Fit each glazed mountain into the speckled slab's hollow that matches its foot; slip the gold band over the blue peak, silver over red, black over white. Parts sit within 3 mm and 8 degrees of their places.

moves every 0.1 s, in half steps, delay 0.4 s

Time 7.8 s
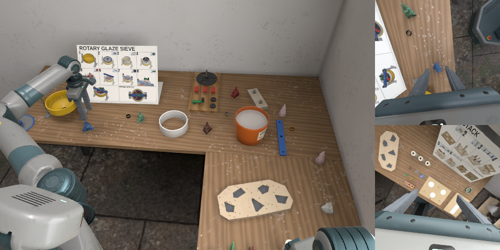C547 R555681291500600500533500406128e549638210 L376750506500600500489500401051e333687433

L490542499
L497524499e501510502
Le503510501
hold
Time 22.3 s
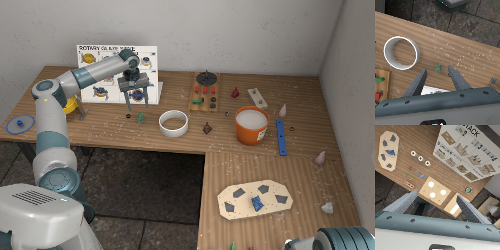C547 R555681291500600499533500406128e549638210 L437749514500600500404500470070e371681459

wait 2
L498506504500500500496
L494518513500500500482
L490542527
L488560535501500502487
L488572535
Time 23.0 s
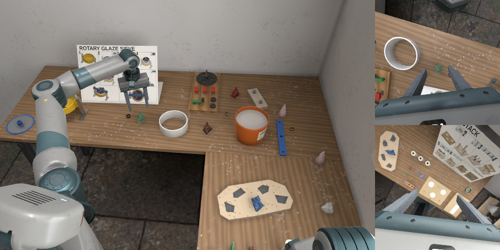C547 R555681291500600500533500406128e549638210 L437749513500600500404500470070e371681459

L489572528503500501493
L493560516
L497544507502500499500
L498526501
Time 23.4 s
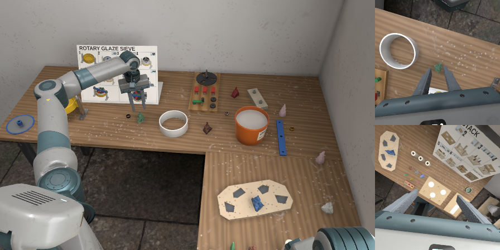C547 R555681291500600500533500406128e549638210 L436756518500600499404500470039e374682460

hold
hold
hold
hold
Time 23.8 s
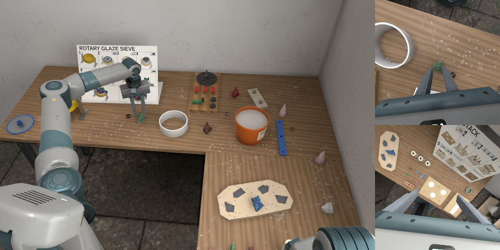C547 R555681291500600500533500406128e549638210 L435766521500600500404500470032e376684461

L498496497500500500477
hold
hold
hold
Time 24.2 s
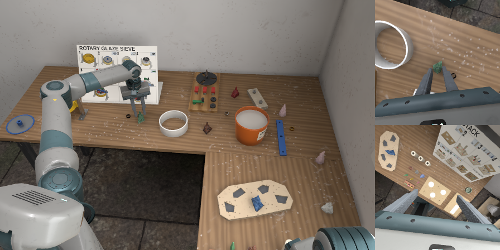C547 R555681291500600500533500406128e549638210 L435767521500600500404500470032e376684461

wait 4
L499482498500502500500
L501462497500506500500
L501428497500512500500
L506396490500520500500
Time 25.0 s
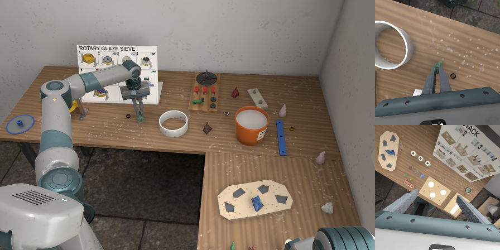C547 R555681291500600499533500406128e549638210 L435767521500600500404500470012e376684461

L523374465500534500500
L547370435500548500500
L574396402500558500500
L594430377500564500500
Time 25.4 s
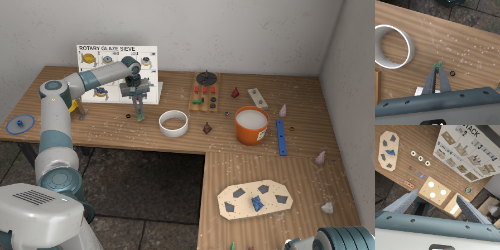C547 R555681291500600499533499406128e549638210 L435758521500600500403500476012e375683460

L607462362500566500500
L612482352500566500500
L614494348498564501500
L615498345498564501500
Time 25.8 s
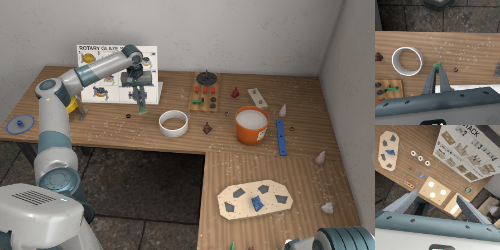C547 R555681291500600499533500406128e549638210 L445741508500600500400500504012e375681460

Re501500502 L616498347498564501500e585504522
L618498346497564499500
L616498347497564499500
L615498345497564499500
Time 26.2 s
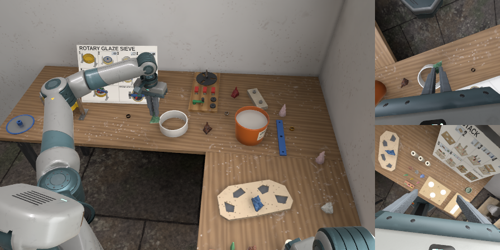C547 R555681291500600499533499406128e549638210 L463739486500600501408499538012e382682462

L615500345498564501500
L614498348500564500500e647506505
L614498348499564498500e654502497
L614498348499564498500e658502488
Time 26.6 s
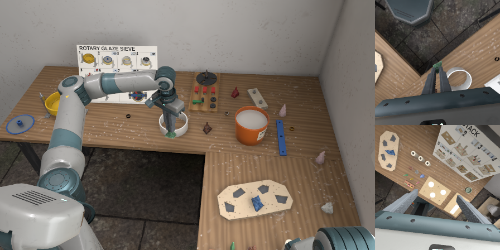C547 R555681291500600499533499406128e549638210 L482739462500600501427499568012e398683466

Re501498502 L614498348497564499500e666502478
L614498348497564499500
L614500351500564500500
L614504351500564500500
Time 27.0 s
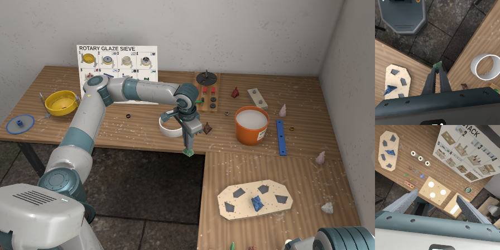C547 R555681291500600499533499406128e549637210 L501739438500600501455499589012e421683466

L609524354499562498500
L601548365499560498500e644528429
L574582398499550498500e602544441
L547602435499536498500e561550461
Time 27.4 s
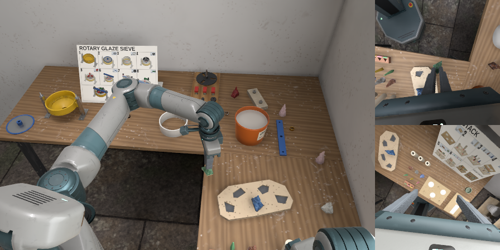C547 R555681291500600499533499406128e549637210 L519739415499600501489499599012e449684460

L521596469499522498500e525550480
L507574489499512498500
L501544497
hold
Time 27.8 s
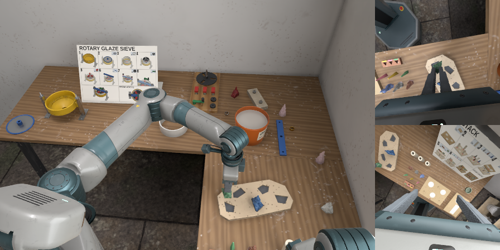C547 R555681290500600500533500406128e549637209 L533750397499600501518499598012e468689450

hold
hold
hold
hold
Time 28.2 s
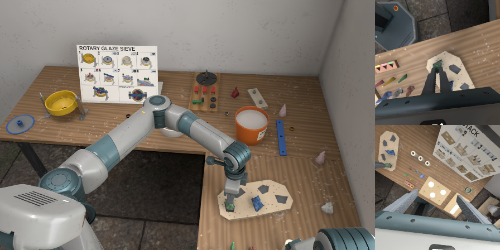C547 R555681291500600500533500406128e549637209 L534760395500600500523500597012e469694449

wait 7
L497498502
hold
hold
hold
hold
